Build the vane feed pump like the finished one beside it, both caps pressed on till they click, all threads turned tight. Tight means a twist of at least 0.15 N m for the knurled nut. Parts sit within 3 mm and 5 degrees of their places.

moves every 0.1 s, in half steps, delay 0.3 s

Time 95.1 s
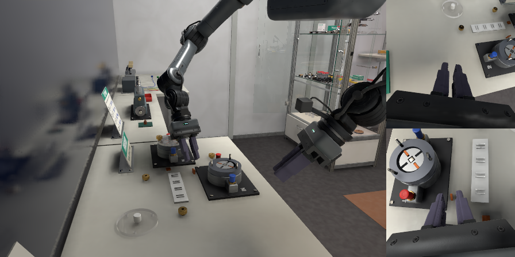C519 R498601465524579444408500460023e501510567 L545576391434574511516500599013e639475348

R505512489500504500500
R508524479
R509530480500504500500
R503528488
R502518496500502500500
hold
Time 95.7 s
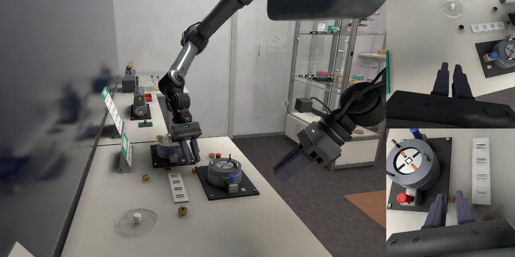C519 R500604462523579443407500462023e503513563 L545576391434574511516500599013e639475348

R500500500
R499500502500500500477
hold
R500500500
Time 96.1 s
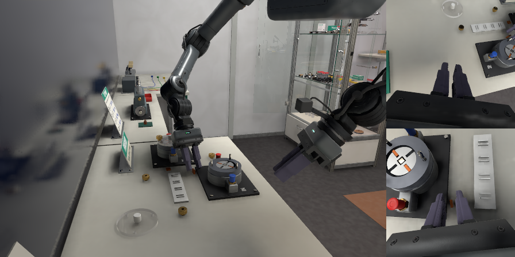C519 R500607461522579443407500464023e503514562 L545576391434574511517500599013e639475348

hold
hold
hold
hold
hold
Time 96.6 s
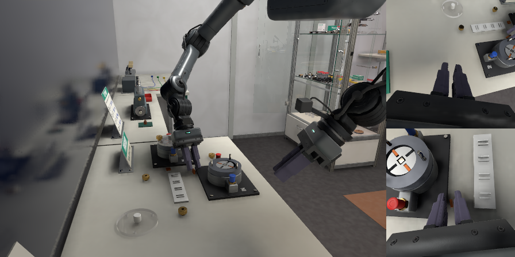C519 R500608461523579443407500463005e503514562 L545576391434574511517500599013e639475348

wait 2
R500486500
R500470500500502500500
R503448495500518500500
R510430485500538500500
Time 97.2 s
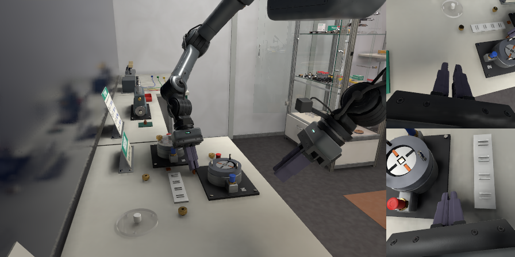C519 R500607461523579443407500463004e503513563 L545576391434574511517500599013e639475348

R525424476500554500500 L502500501
R536426466498562499500
R548442456498566499500
R555462451499566502500
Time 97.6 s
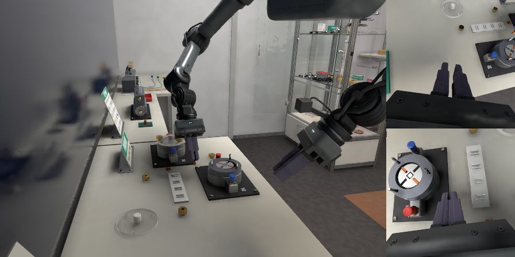C519 R501595459510579440402500483004e506512571 L545576391434574511517500599013e639475348

R555494455500560500500
R549522463500554500500
R536536475500542500500
R522534486501528503500
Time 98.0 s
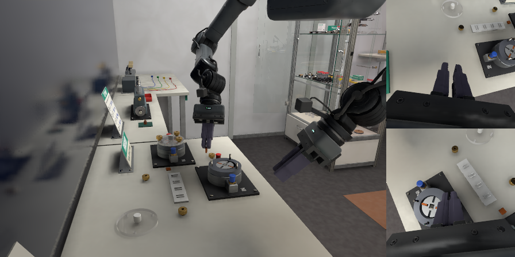C519 R512584449481579441405500531004e518522568 L545576391434574511517500599013e639475348

R507524495501514503500
R501510498
hold
hold
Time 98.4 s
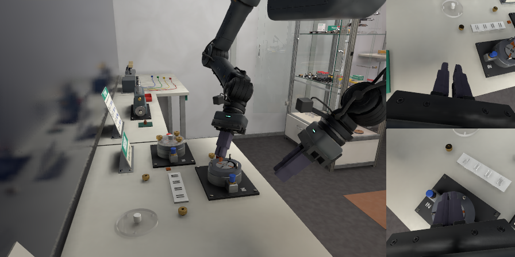C519 R519591445465579449418500557004e524529559 L545576391434574511516500599013e639475348

hold
R500502500
R502506501
R503512499
R503518499
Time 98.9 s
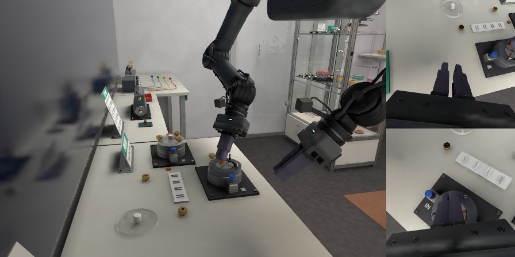C519 R519591445465579449418500557004e524529559 L545576391434574511517500599013e639475348

R500520500502500501500
R500518500
R500510500
hold
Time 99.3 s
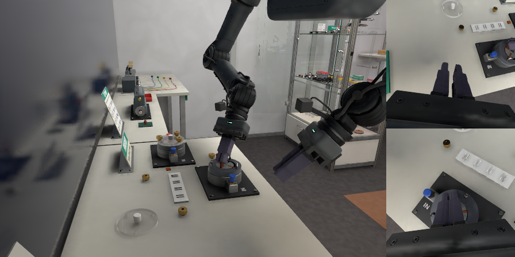C519 R519595445465579450418500557004e524529558 L545576391434574511516500599013e639475348

R500500500
hold
R500500500500500500510
R500500500500500500509
hold
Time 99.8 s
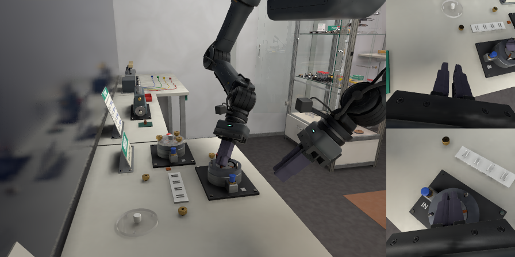C519 R519596445465579450418500557004e525530558 L545576391434574511517500599013e639475348

hold
hold
hold
hold
hold
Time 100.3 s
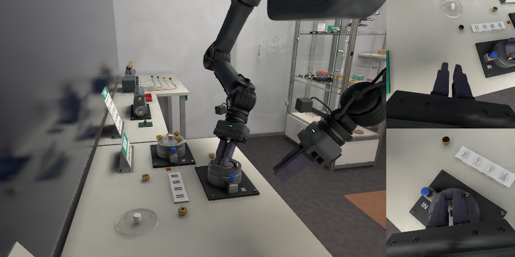C519 R519596445465579450418500557013e525530558 L545576391434574511517500599013e639475348

R500486500
R497472501500498500516
R492460503506490496500e498494519
R488454506512482493500e512498526
R487454509513480491500e526504519
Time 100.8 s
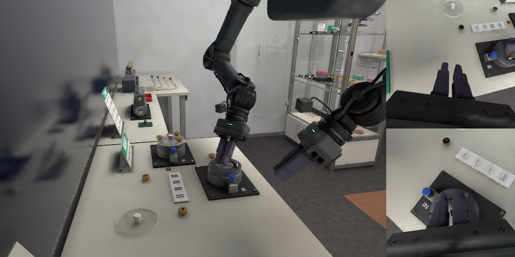C519 R519592445466579449417500555013e524529558 L545576391434574511517500599013e639475348

R476468513515478492500e535512506
R462486519517476493500e536520484
R456498523519476493500e530522465
R454504527519474493500e514520451
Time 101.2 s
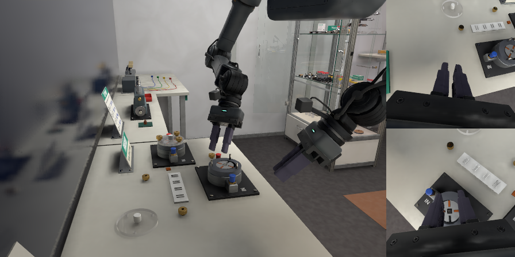C519 R515584446477585453410500543029e529530562 L545576391434574511517500599013e639475348

R442522532524468492500
R426544540532460493500
R418556541536454495500
R420562542537452496500e393452445
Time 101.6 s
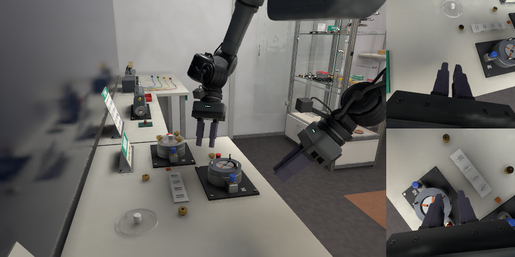C519 R504585453490592463403499524029e530533552 L546576391434574511517500599013e639475348

R426564540536456499500e404446450
R426558540531460504500e435458451
R449546529522470504500
R469530518513484502500
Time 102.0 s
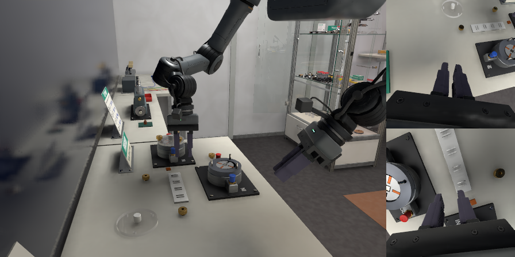C519 R487598462501599488401500490029e511525540 L545576391434574511516500599013e639475348

R485514508506494501500
R495504502
hold
hold
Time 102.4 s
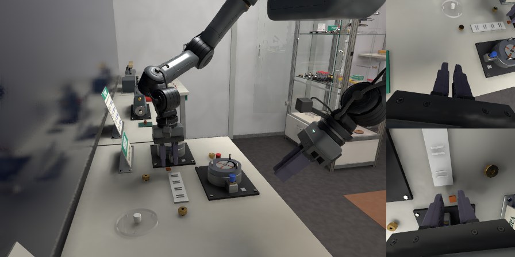C519 R478605466501600500403500475029e505521534 L545576391434574511516500599013e639475348

hold
R502516501
R504532502
R504532502
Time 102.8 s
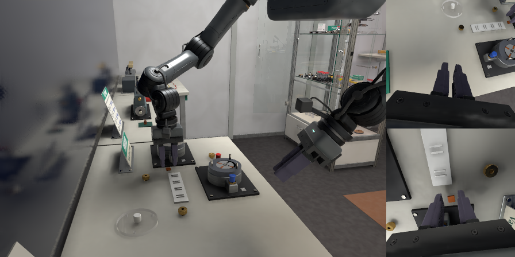C519 R478606466500600500403500475029e505521534 L545576391434574511517500599013e639475348

R500524500499500502500
R498512499
R500504500
R500500500500500500471
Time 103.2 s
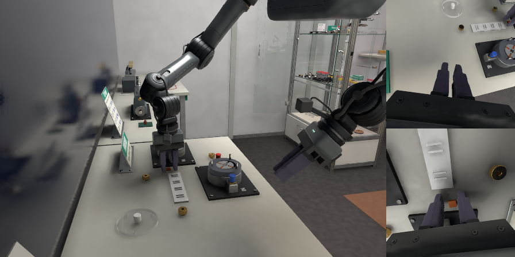C519 R479612467500600500403500475029e506522534 L545576391434574511516500599013e639475348

hold
hold
hold
hold
hold
